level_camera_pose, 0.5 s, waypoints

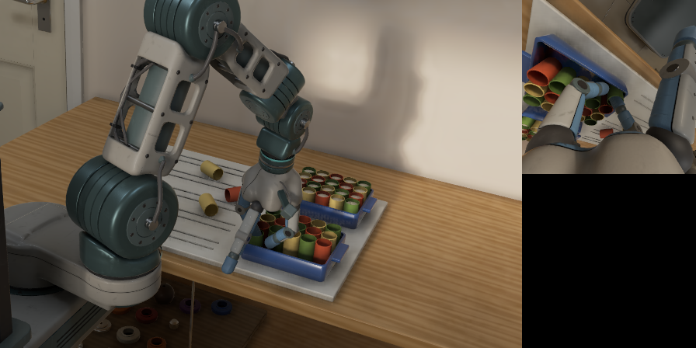R 67 700 1168, -4 99 16, -86 -11 49, 9, tips 0 -14 157, 121 0 141, 0 15 158, -120 0 142. Base. Camera 764, 4 44 90, 100 -9 0
R517675542496599516414489549009t500500500i500500500m500500500r500500500 B500500500

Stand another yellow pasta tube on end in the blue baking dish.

R516669543496599516414489549030t500488500i503500497m500511500r496500496
